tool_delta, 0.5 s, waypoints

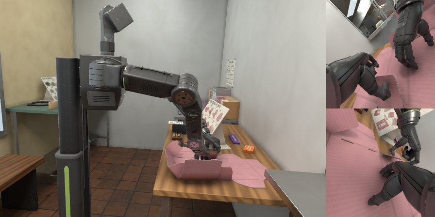R 207 489 1050, 1 100 1, 58 -2 81, 70, tips 11 -3 104, 18 80 106, 4 79 105, -11 81 102, -23 81 90. L 291 452 1127, 19 95 -25, -58 31 76, 30, tips 14 -9 91, 13 -68 91, 5 -37 62, -8 -34 56, -18 -33 50. Base. Camera 503, 1 19 98, 100 -4 0

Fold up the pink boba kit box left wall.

R501499511499500500497t502504501i500499500m499502501r500500500l500501499 L453591440498500504498t499498500m500500500r500500500l500500500
